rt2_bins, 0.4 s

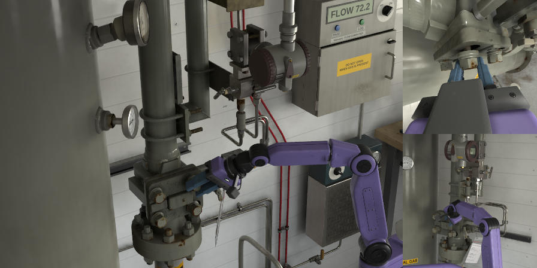R 583 195 1311, 82 0 -57, -50 -50 -71, 31. Camera 150 1709 2285, 23 -86 -46, -97 -25 -3

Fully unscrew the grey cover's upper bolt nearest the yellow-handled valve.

0 128 128 128 123 133 128 197
